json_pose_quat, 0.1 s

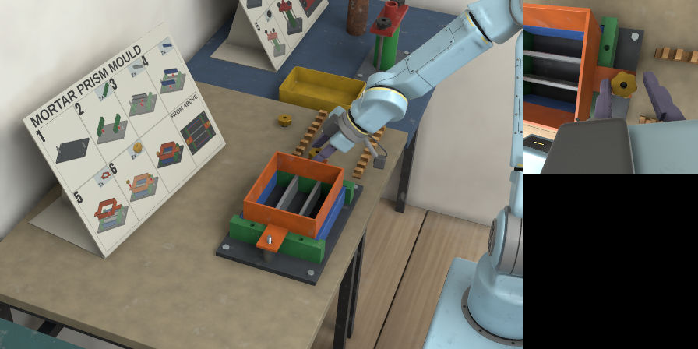R 488 -136 882, 59 22 -78, 34 -94 0, 42. Camera 102 1130 1893, 29 -72 -63, -92 -39 2
{"arm": {"position": [0.488, -0.136, 0.882], "rotation": [0.059, -0.930, -0.162, -0.326], "gripper": 0.042}}

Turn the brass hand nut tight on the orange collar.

{"arm": {"position": [0.487, -0.136, 0.882], "rotation": [0.062, -0.929, -0.182, -0.316]}}
